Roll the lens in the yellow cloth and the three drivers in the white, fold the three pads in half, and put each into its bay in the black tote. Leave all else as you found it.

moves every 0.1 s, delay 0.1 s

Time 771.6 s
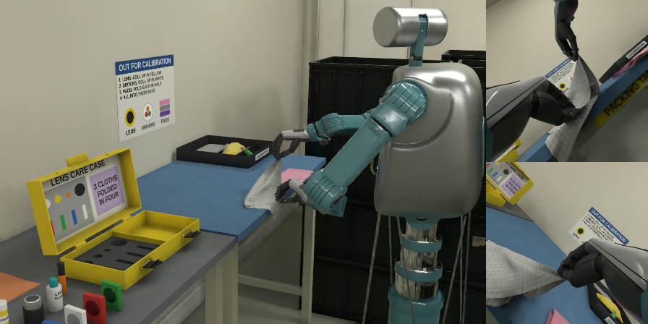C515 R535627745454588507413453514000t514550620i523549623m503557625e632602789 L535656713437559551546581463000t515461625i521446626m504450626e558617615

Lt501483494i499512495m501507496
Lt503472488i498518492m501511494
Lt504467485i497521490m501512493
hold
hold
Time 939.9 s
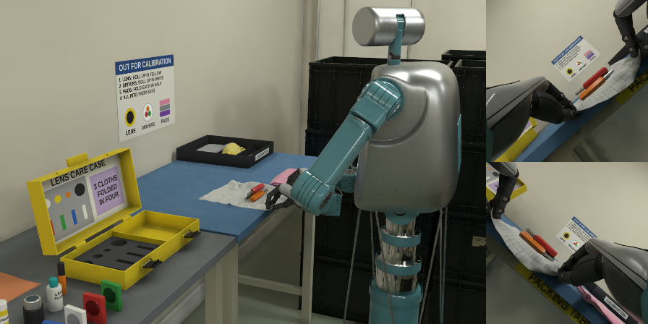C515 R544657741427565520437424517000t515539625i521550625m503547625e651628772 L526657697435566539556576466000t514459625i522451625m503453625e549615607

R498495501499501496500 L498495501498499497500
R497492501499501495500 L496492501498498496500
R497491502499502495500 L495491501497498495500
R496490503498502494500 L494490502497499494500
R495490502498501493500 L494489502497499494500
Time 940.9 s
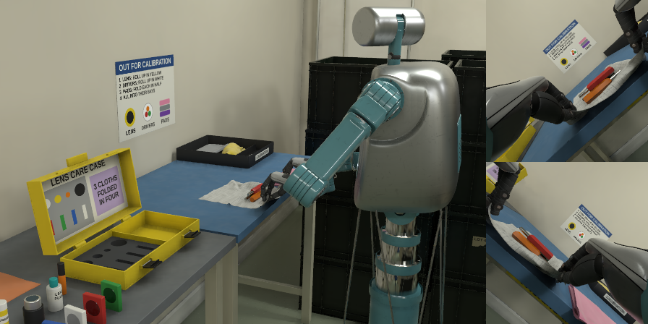C515 R541649743442580518424440524000t515539625i521550626m503547625e646628773 L522650699447580529570560461000t514459625i522451625m503453625e544610606

R493493504498500492500 L492493503496500493500
R492493504498500492500 L492493504497500493500
R491493504498500492500 L492494503496500493500e489489504
R491494504497500492500 L491494503496500493500
R491495504497500492500 L491494504496500492500
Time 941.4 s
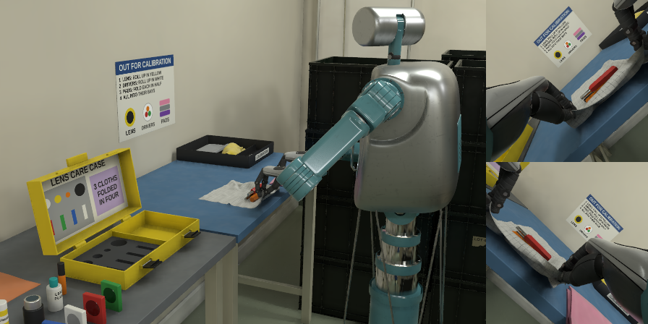C515 R537646744454588514416452526000t515539625i521550626m503547625e638627775 L518646700458588523577548457000t514459625i522451625m503454625e539606607

R491495504497500491500 L491495504495500491500
R490495504497500490500 L490496505495500491500
R488496505497500489500 L488496505495500491500
R488497505497500489500 L488497505495500490500
R488497505497500490500 L489497505495500490500
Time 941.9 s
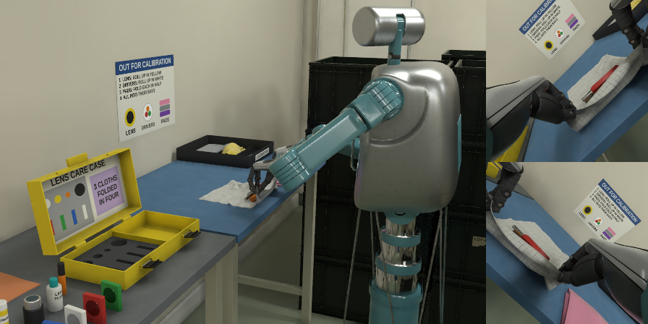C515 R532644747471595509409469528000t515539625i521550625m503547625e627625776 L513644702473595515583531454000t514459625i522451625m503454625e534600611

R490497504497500491500 L490497505495500491500
R491497503497500492500 L491497504496500493500
R494498503498500494500 L493498502497500495500
R497499502 L497499501
R499500500
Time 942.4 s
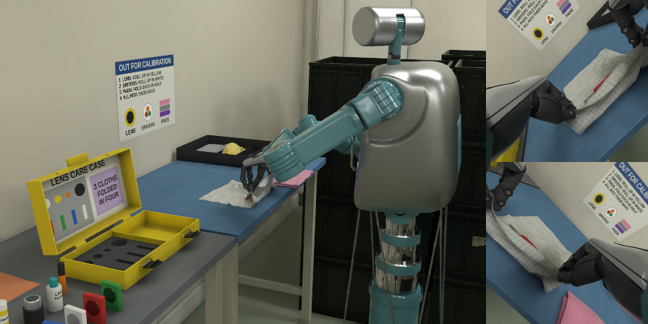C515 R528643748486599504405485529000t515540625i521550625m503547625e617622776 L509643704487599507586515452000t515458625i522451625m503454625e530596615

L500500500
hold
hold
hold
hold
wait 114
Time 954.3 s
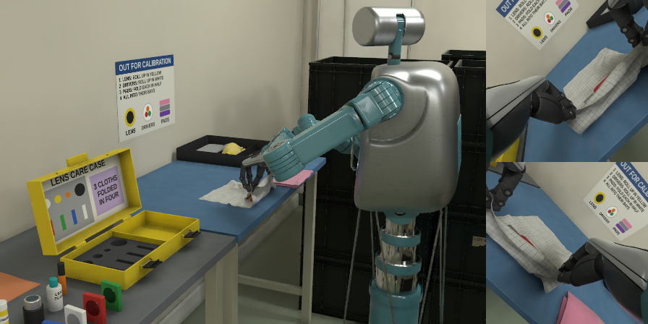C515 R528643748486599504405486529000t515540625i521550626m503547625e617622776 L509643704488599507587514452000t515458625i522451625m503454625e530596615

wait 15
R499500501499500497500 L498500500499500497500
R497499502498501494500 L496499501497499495500
R495499503498501492500 L495499502496499493500e493491508
R495500504498501491500 L495499501495499491500
R495499504497501490500 L494499501495499490500
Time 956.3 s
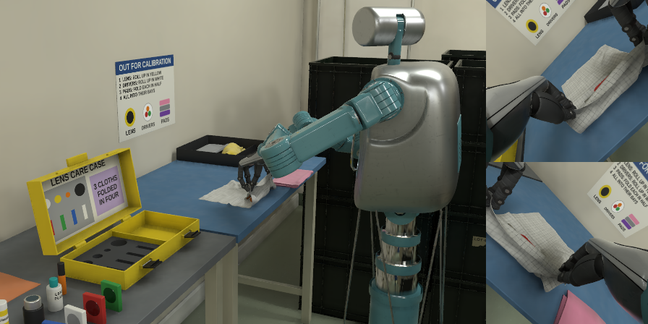C515 R527643749495600502405495530000t515540625i521550626m503547625e613621775 L507643704496600502588505452000t515458625i522451625m503454625e528594617

R494499504496502489500 L493499501495499490500
R494499504496501489500 L493500501494499490500
R494499504496501489500 L493500501494499490500
R494500503497501489500 L493499502495499490500
R494500503497500489500e482488499 L493500502495499490500
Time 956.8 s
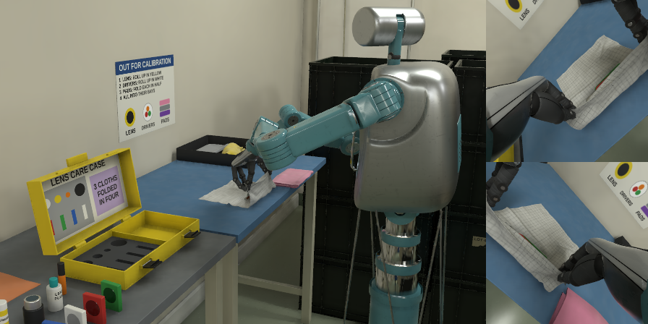C515 R524642751516599494407517532000t515540625i521550626m503547625e604617773 L505643705515599492588483455000t515458625i522451625m503454625e525590623

R495500503497500490500e484488500 L494500502495500491500
R495501503497500491500e485487502 L495501502495500491500
R495502502496500490500e484484505 L495502502495500491500
R494502503496500490500e484482505 L494503501495500491500
R494503503497500490500e484481504 L494503502496500491500
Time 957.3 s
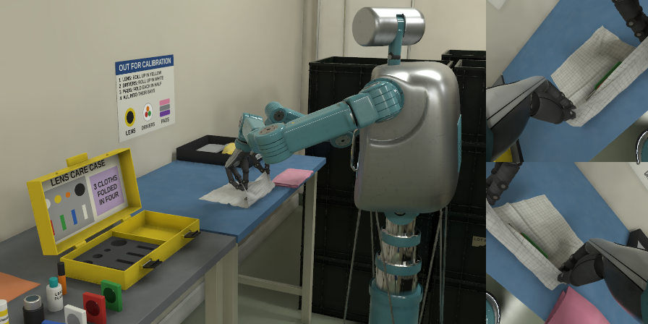C515 R522643752534593488412536530000t515540625i521550626m503547625e594610774 L502643705532593483583464457000t515458625i522451625m503454625e524588630

R495503503497500491500e485481503 L494503502496500491500
R495504503497500491500e486483500 L494503502495500491500
R495504503497500491500e486485497 L495503502495500492500
R496504503497500492500e487487496 L496504501496500493500
R496503502498500494500e489488496 L496503501497500494500
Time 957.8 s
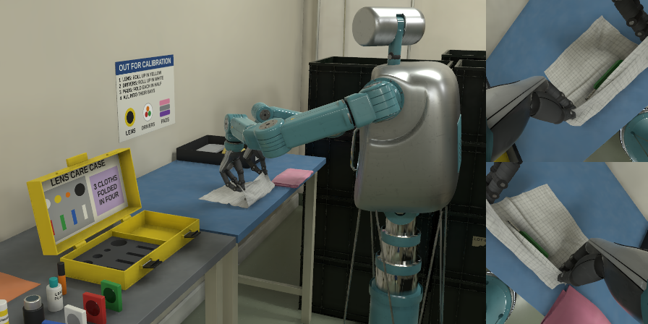C515 R520644753550585483420553528000t515540625i521550626m503547625e586601774 L500644706547585476576447461000t515458625i522450625m503454625e524586640

R497503502499500495500e492490498 L497502501498500496500
R499503502499500497500 L498502500498500497500
R499501501
hold
hold
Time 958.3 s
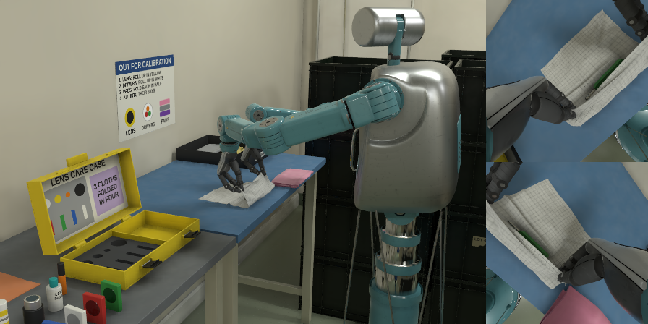C515 R519645753555581481423559526000t515540625i521550626m503547625e582596772 L499645707552581473572441463000t515458625i522450625m503454625e524586645

hold
hold
R500501501500500499500
hold
hold
hold
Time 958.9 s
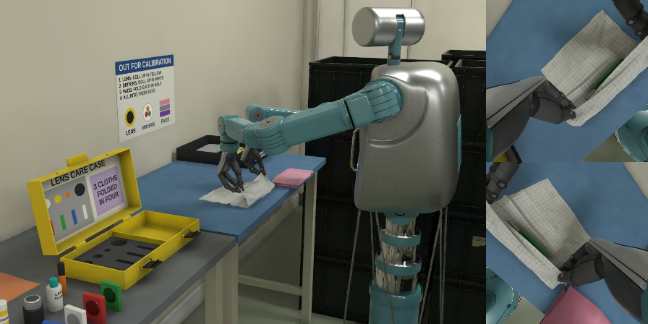C515 R519645753556581481424559526000t515540625i521550626m503547625e582596772 L499645707552581473572441463000t515458625i522450625m503454625e524586645

L500500500
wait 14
R500501500 L499501500
R498502500 L498502501
R497503501 L498503502
R497504501 L498504502
R497504500 L497505502
R497504500 L498505502
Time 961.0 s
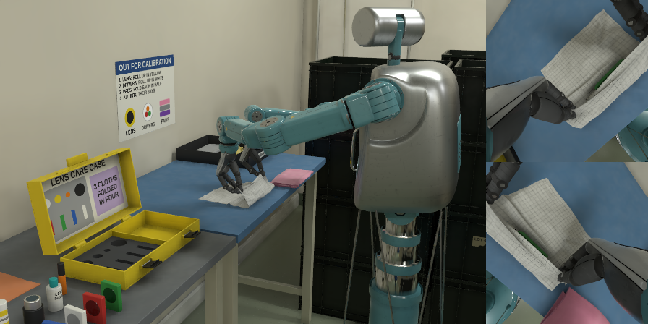C515 R518646753556581481424559526000t515540625i521550626m503547625e581596771 L499646707552581473572441463000t515458625i522450625m503454625e525586647

R497504499 L498504502
R497505499 L498504502
R497504500500500501500 L499504502
R498504500 L500504502
R499505499501500501500 L500504502501500501500
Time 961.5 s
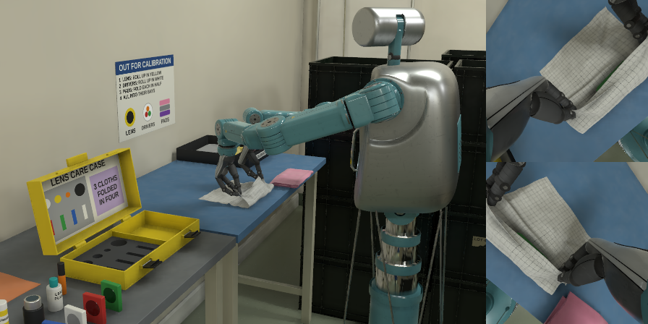C515 R517649753556581481424559526000t515540625i521550626m503547625e580595769 L497649708552581473572441463000t515458625i522450625m503454625e526586649

R499505499501500502500 L499505502501500502500
R499504499501500503500 L499505501501500503500
R499504499501500503500 L500504501
R499504499 L500504501501500502500
R499504500501500502500 L500504502502500502500
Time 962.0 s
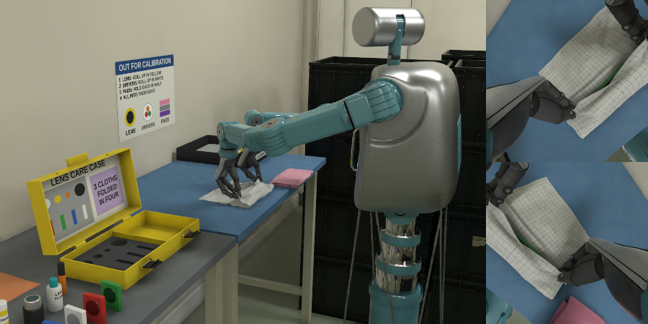C515 R516651753552583482421555527000t515540625i521550626m503547625e581597770 L497651709550583474574444462000t515458625i522450625m503454625e526588649

R500503500 L500503501501500502500
R500502500500500501500 L500502500
R500501500500500501500 L500501500500500501500
hold
hold
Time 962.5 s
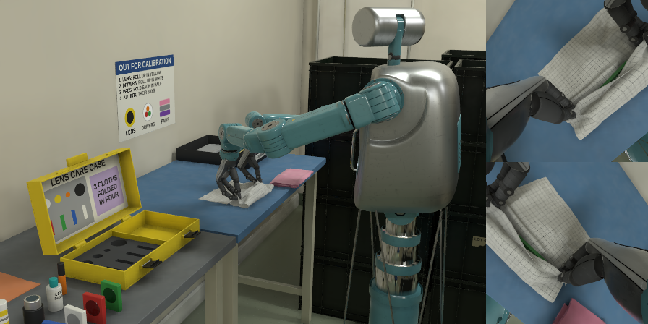C515 R516653753550585483420553528000t515540625i521550626m503547625e582598770 L497653710547585476575447462000t515458625i522450625m503454625e526589648

hold
hold
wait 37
R500501500500500501500 L500500500501500501500
R500502501501500502500 L500501499
R500502501501500502500 L499502499501500502500
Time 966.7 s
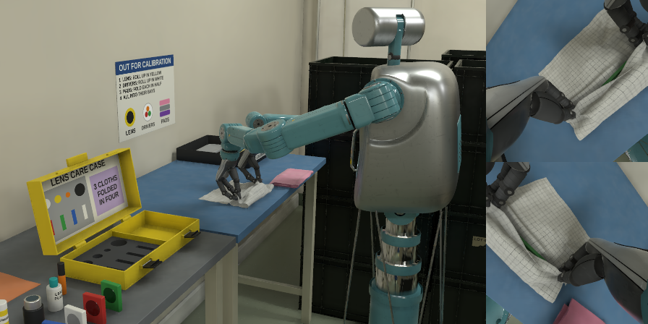C515 R515653753549585483419552528000t515540625i521550626m503547625e582599770 L497653710546585476576448461000t515458625i522450625m503454625e526589647

R500502501501500503500 L499502499501500503500
R500502502501500503500 L499502499502500503500
R500502502501500503500t504531485 L499502499502500503500t504471486
R499501501501500504500t503524489i498485493m502495496 L499502499502500504500t503478490i497515493m502504497
R499502501501500504500t501512496i499494498m501500499 L498502500502500504500t501490496i498506497m501500499
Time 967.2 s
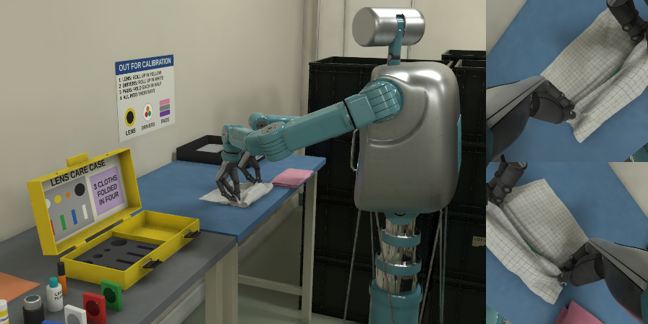C515 R515654754544588485417547529000t515540625i521550626m503547625e585601772 L496654709542588479579453460000t515458625i522450625m503454625e526590644

R498502502502500504500t500497499i500508501m501509500 L497501500502500504500t501504499i499494499m500490500
R497501503502500504500t500501499i500502499m500505500 L497501501502500504500t501501500i500498500m500495501
R497500502502500505500t500495499i500508499m500510500 L496501501502500504500t500508500i499494499m501489501
R497500502501500505500t501499500i501508500m500502501 L496501501502500504500i499496500m501494501
R496500502501500505500t501494500i500511498m500506500 L496500502502500505500t500509500i499492499m501491500
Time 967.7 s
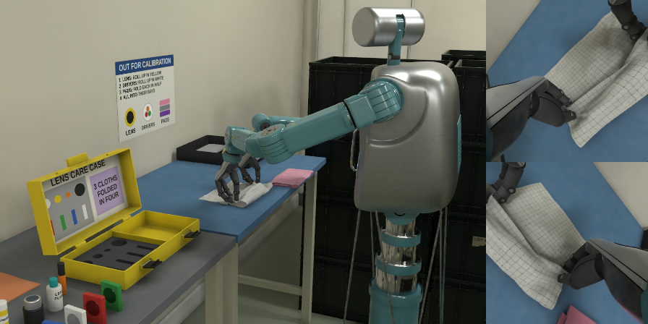C515 R514654755537592488413539530003t515538624i521554626m504556625e587602774 L494654710535592482582461458002t515462624i521444625m504445625e526591641

R495500502502500505500t500498500i500503499m500501500 L496500502502500505500t500503500i500497500m500495500
R494500502502500505500t500495500i500503500m500505500e503499504 L494499502503500505500t500504500i501496500m500496499e499497496
R494500503502500506500 L494499502503500505500t500503500m500498500
R494499502502500506500t500496500i500502500m500504500 L494499502503500505500i500497500
R495499502502500506500i500502500 L495500502503500505500t500502500m500498500
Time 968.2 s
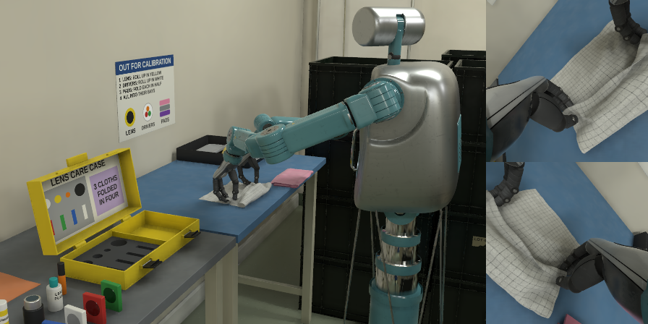C515 R510655756527596491410529531015t515532624i521562625m504562626e589603775 L491654711526596487585471456016t515469624i521438625m504437625e526591639

R496498502502500506500t500498500i500502500m500502500 L496499502503500505500i500498500
R497499501502500505500t500497500i500503500m500503500 L497498502503500505500t500503500i500497500m500497500
R499497501502500505500 L498497500502500506500
R500495500502500506500t500497500i500502500m500502500 L500495500503500506500t500504500i500497500m500497500
R500491500502500507500t500497500i500503500m500503500 L501491500503500506500i500497500m500497500
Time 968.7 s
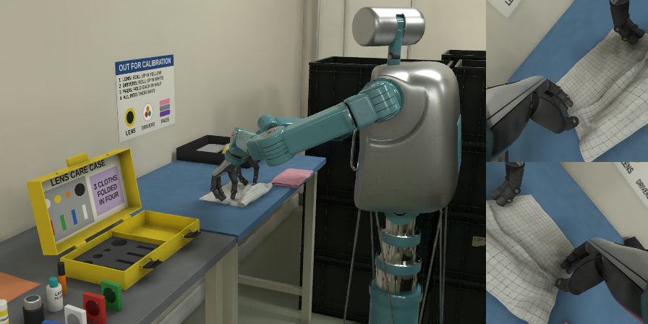C515 R508653757517598495407518532022t515528624i521565625m504565625e591604777 L489653712516598492588482455023t515472624i521434625m504434625e526591636

R500488500502500507500 L500488500503500506500t500503500i500497500m500497500
R501486500502500506500t500496500i500505500m500505500 L500486500503500506500t500504500i500496500m500496500
R501485500502500506500t500497500i500502500m500502500 L501485500503500506500
R501485500502500505500t500495500i500505500m500505500 L501485499503500505500t500504500i500496500m500496500
R501486500501500505500t500497500i500502500m500502500 L501486499502500504500
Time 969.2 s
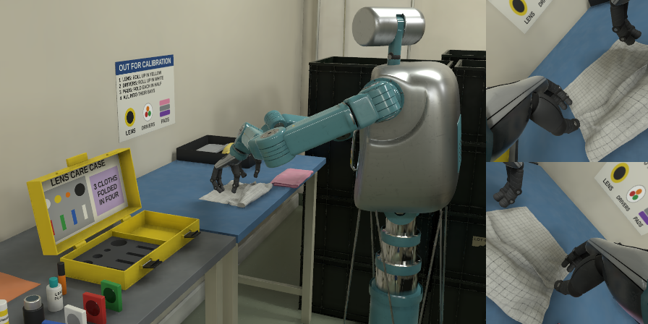C515 R508646757505600498406505533031t515524624i521570625m504570625e595606780 L489646712505600498589495454033t515477624i521429625m504429625e525591631

R500489500501500504500t500496500i500504500m500504500 L500489499502500503500t500503500i500497500m500497500
R500492500501500503500 L500492500501500503500
L500496500
hold
R500500500
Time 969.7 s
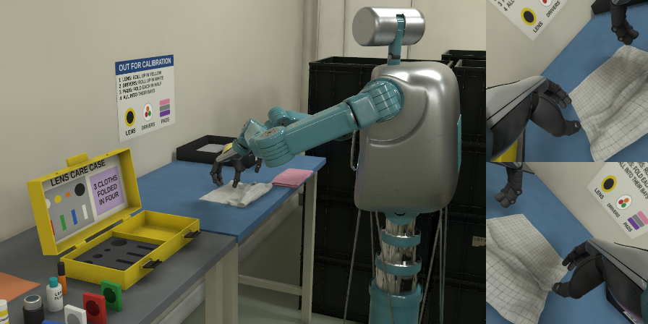C515 R508642757500600500405500533040t515520624i521574625m504574625e596606782 L489642712500600500589500455040t514480624i521426625m504425625e525590628

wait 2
R501500499 B501500500
R502500499 B502501499
R503500500 B504502498
R505500500 B505503498
R506500500 B506504498
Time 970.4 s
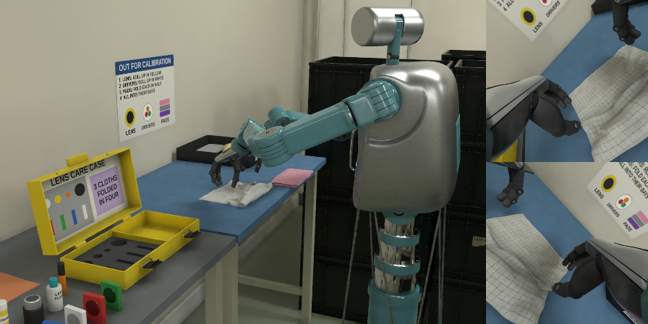C515 R508642757500600500406500533040t515520624i521574625m504574625e596606782 L488642712500600500589500454040t514480624i521426625m504425625e524590629

R507500499500499500500 B507505498
R508501499 B508506497
R510501499 B510506496
R511500499500499499500 B511507496
R511500500 B511507496
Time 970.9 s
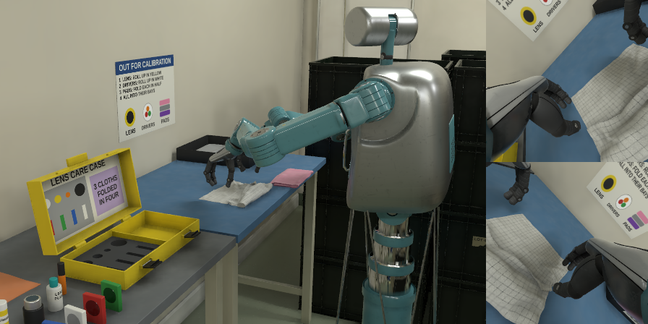C515 R508642757500600500406500533040t515520624i521574625m504574625e595607783 L483642713500600500588500453040t514480624i521426625m504425625e518590629

R511500499500499500500e508500507 L500500500 B512508495
R513500498e509500507 B513508495
R513501499500499500500 B513508495
R513501499 B513508495
R513500499500499500500 B513509495
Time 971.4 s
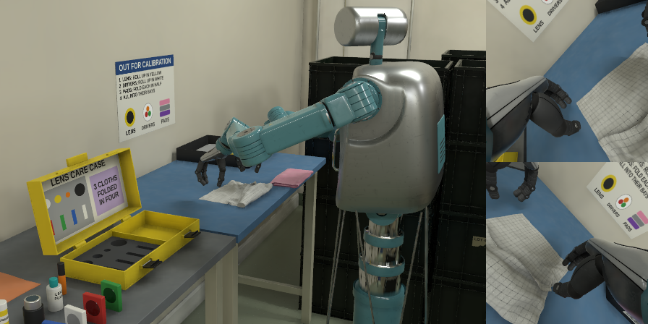C515 R508642757500600500406500533040t515520624i521574625m504574625e594608786 L475642714500600500587500452040t514480624i521426625m504425625e509590630

R513500498 B513509495
R513500498500499499500 B513509495
R513500499 B513508495
R512500499500499500500 B512508495
R511500499500499500500 B511507496
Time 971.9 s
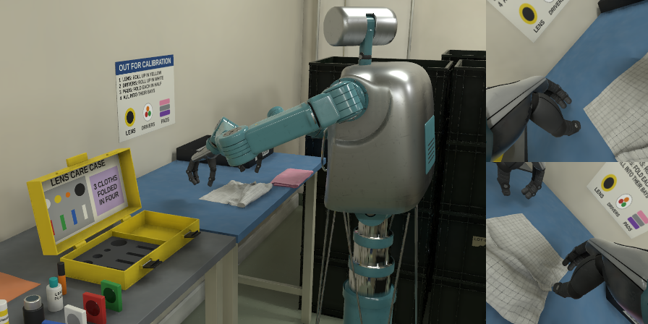C515 R508642757500600500406500533040t515520624i521574625m504574625e592609787 L467642716500600500586500450040t514480624i521426625m504425625e499590631

R511499499500499500500 B511507496
R510500499500499500500 B510506496
R509501499 B509506497
R508500499500499500500 B508505497
R507499499 B507504497
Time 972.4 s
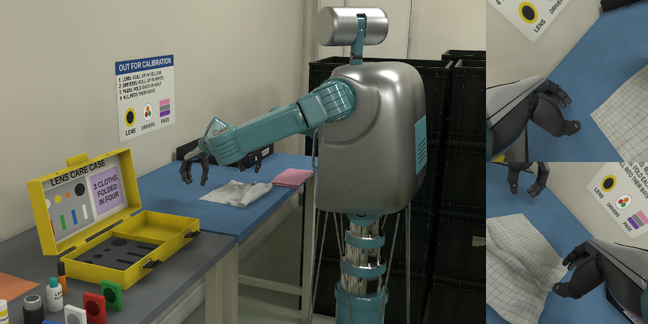C515 R508642757500600500406500533040t515520624i521574625m504574625e592609788 L461642717500600500586500449040t514480624i521426625m504425625e492590631

R505500500 B505504498
R504500500 B504503499
R503500499 B503502499
hold
hold
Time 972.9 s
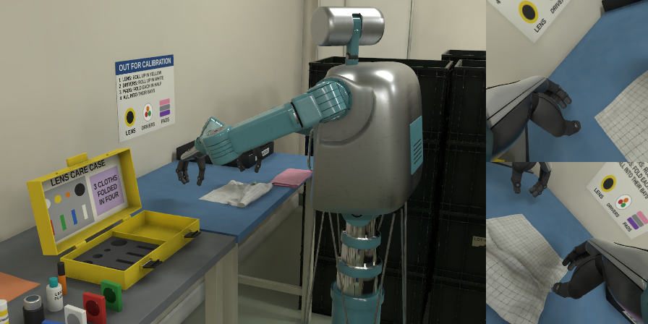C515 R508642757500600500406500533040t515520624i521574625m504574625e591609789 L458642718500600500585500448040t514480624i521426625m504425625e488590632

hold
hold
hold
R502499496500500501500t500499500i500501500m500501500 L500500496500502501500
R503498492501500502500t500498500i500502500m500502500 L500499491501504501500
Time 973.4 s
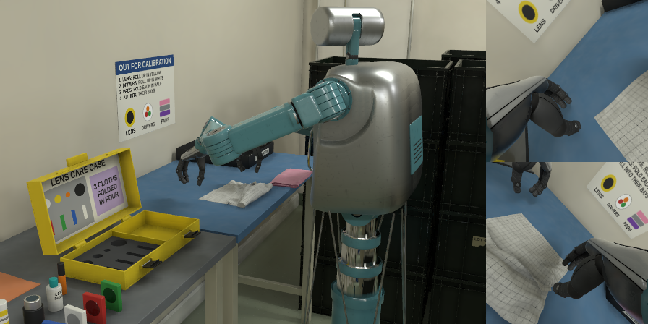C515 R508642757500600500406500533040t515520624i521574625m504574625e591609789 L459642718500600500585500448040t514480624i521426625m504425625e488590632

R504498488501500503500 L499500487502506502500
R505498487501501503500t501497500i500502500m500502500 L499500485502507502500
R506499485501501503500 L499500484502508502500
R506499484501501503500t500497500i500502500m500502500 L499499483502509503500
R506498483502501504500t500498500i500502500m500502500 L500500483502509503500
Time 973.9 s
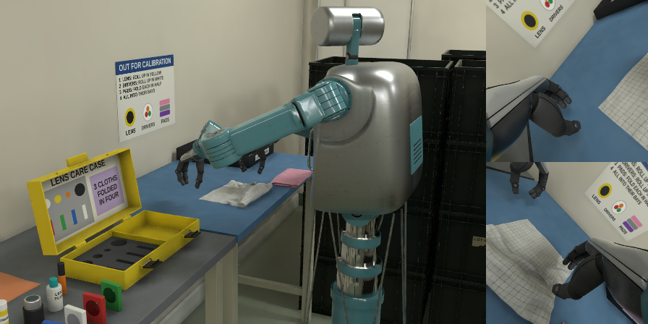C515 R510641750494600502406494534046t515516624i521577625m504577626e592612786 L458642710496600503578505437040t514480624i521426625m504425625e488590622

R506498482502500504500t500498500i500502500m500502500 L500500483502510502500
R506499483501500504500t500498500i500502500m500502500 L501500484503510502500
R505499483501501504500t500498500i500502500m500502500 L501500485503510502500
R504500484502501504500t500498500i500502500m500502500 L501500488503510502500
R503500484502501504500t500498500i500502500m500502500 L502500490502509502500
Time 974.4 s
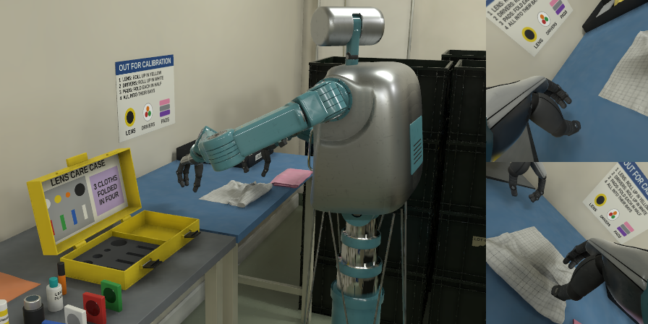C515 R513640741486599505408486535052t515514624i521580625m504580626e592616782 L458641702492599509565512425040t514480624i521426625m504425625e490588609

R503501485501501503500 L503501492502509501500
R502502485501501503500t500498500i500502500m500502500 L504501494502510501500
R501504485501501503500 L504500495503510501500
R501506485501502503500 L504501495503511501500
R501507485501502503500e496505490 L505502495503512501500
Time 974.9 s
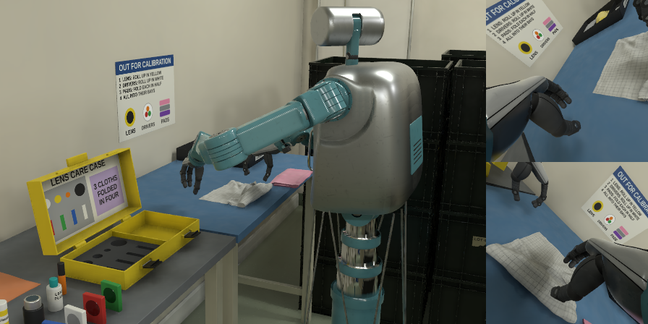C515 R514641733480598508409479537057t515511624i521582625m504583626e591620776 L460642699492598515549517415040t514480624i521426625m504425625e492585601

R501507487502501503500t500499500i500501500e497504491 L505501495503512501500
R501507490502500503500 L505501495502511501500
R502507493501500503500t500499500m500501500 L504502495502511501500e498488496
R502506496501501504500t500499500 L504502496502511501500
R502506498502501505500t500498500i500501500m500502500 L504502497502510501500
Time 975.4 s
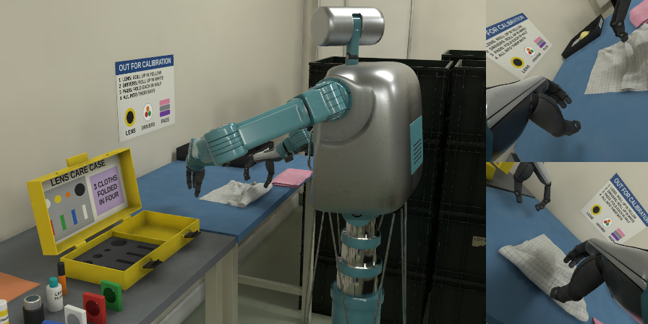C515 R514645728475596511411473538058t515510624i522583625m504583625e591623771 L463643696493597521529522407040t514480624i521426625m504425625e492581597

R502506499503500506500t500499500 L504502497502508500500
R503506499503500507500t500499500i500502500 L503501497502507500500
R503507500503500508500 L502500498502506500500
R502507499503500508500t500499500m501501500 L501500499501505500500
R502506499503500508500
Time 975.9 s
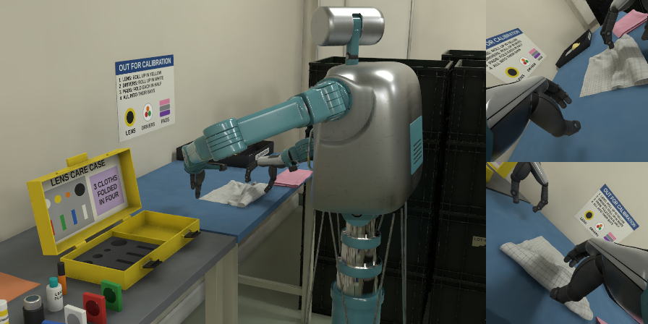C515 R515648727463592516416460536061t515509624i522585625m504585625e595624771 L464643695496597526516526405040t514480624i521426625m504425625e491578596

R502505499504500508500t500499500m500501500
R502505499503499507500
R502505500502500506500
R501504500502500505500
R501502499502500504500
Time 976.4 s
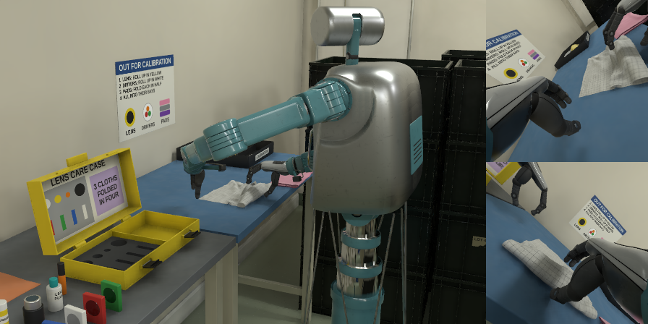C515 R516650727451585521422447534062t515508624i522585625m504586625e599625770 L464643695496597525515526405040t514480624i521426625m504425625e491578597

hold
hold
hold
R500501500500500501500m500499500
R500502500501500502500t500502500i500498500m500497500
R500502500501500502500t501505500i499497500m500499500e498499502
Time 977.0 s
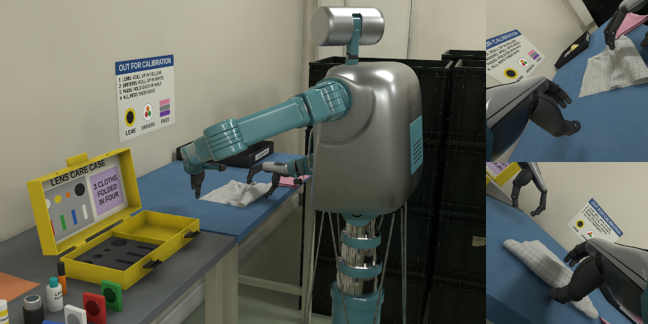C515 R516651727449583522424444533062t515508624i522585625m504586625e600626770 L464643695496597525515526405040t514480624i521426625m504425625e491578597

R500502500501500502500t500502500m500498500
R500502500501500502500t500502500
R501502500501500502500t500504500i500497500m500497500
R501503500501500503500t500505500i500496500
Rm500497500
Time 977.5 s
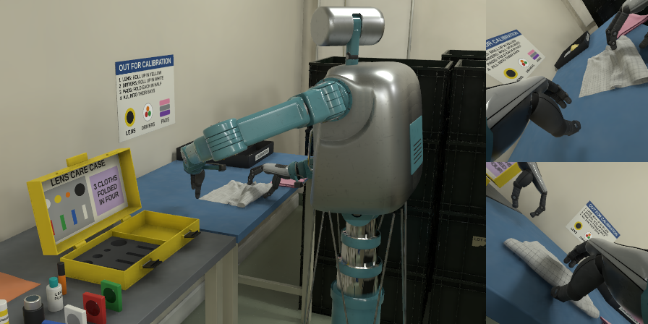C515 R516651727446581523426441532055t515513624i521582625m504583626e600626770 L464643695496597525515526405040t514480624i521426625m504425625e491578597

R499502500501500502500t500504500i500496500m500497500
Rt500503500m500496500
R500501500t500503500i500497500
Rt500503500i500497500m500497500
Rt500504500i500496500m500497500
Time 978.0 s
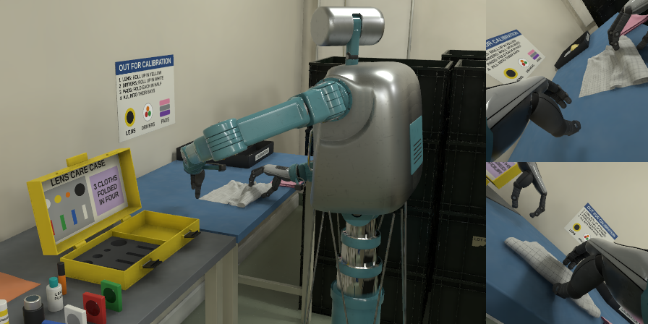C515 R516652727443579524428438531044t515519624i521577625m504578626e601626770 L464643695496597525515526405040t514480624i521426625m504425625e491578597

hold
Rt500504499i500497499m500497499
Ri500496499m500497499
hold
Rt500502500i500497500
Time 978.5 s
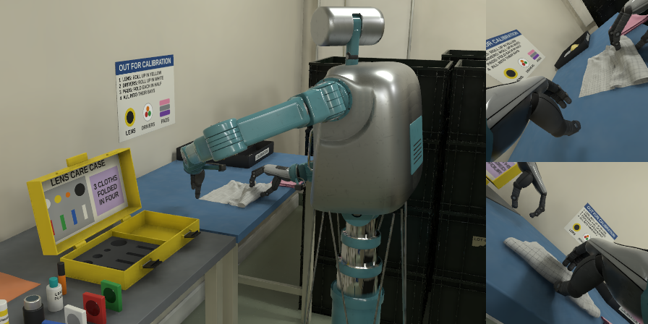C515 R516652727443579524428438531035t515524624i521573625m504573625e601626770 L464643695496597525515526405040t514480624i521426625m504425625e491578597

Rm500499500
Rt500502500i500499500m500499500
Ri500498500m500498500
Rt500499501i500499501m500497501
Rt500501500m500500501
Rt500499501m500499501
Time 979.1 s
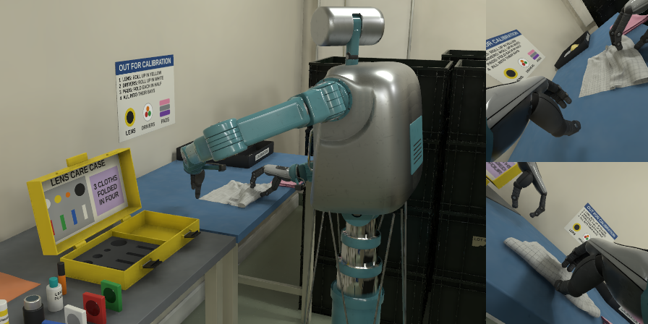C515 R516652727443579524428438531030t515525624i521569625m504570625e601626770 L464643695496597525515526405040t514480624i521426625m504425625e491578597

Rm500499500
hold
hold
R500500500
hold
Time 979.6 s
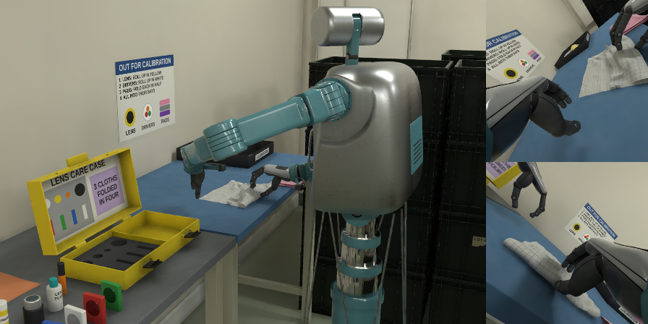C515 R516652727443579524428438531031t515524625i521569626m504569625e601626770 L464643695496597525515526405040t514480624i521426625m504425625e491578597

hold
Rt500501500
hold
Rt500501499
Rt500501499
hold
Rt500501500
hold
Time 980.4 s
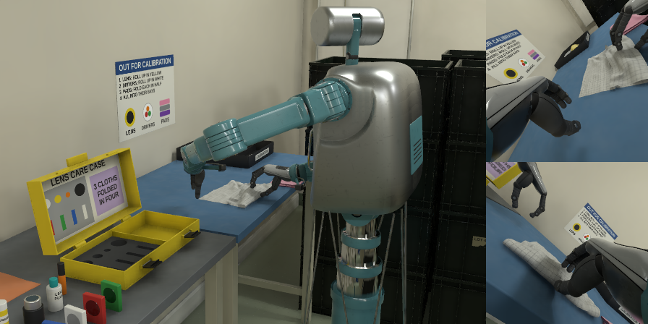C515 R516652727443579524428438531030t515524624i521569626m504569625e601626770 L464643695496597525515526405040t514480624i521426625m504425625e491578597

hold
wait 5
Rt499501500
hold
hold
Rt500501500
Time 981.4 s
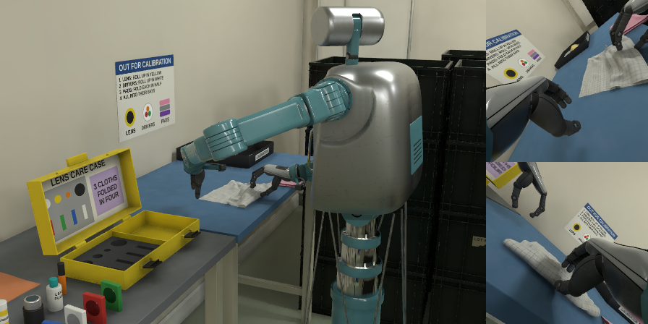C515 R516652727443579524428438531030t515524624i521569626m504569625e601626770 L464643695496597525515526405040t514480624i521426625m504425625e491578597

hold
hold
hold
hold
hold
Rt501500500
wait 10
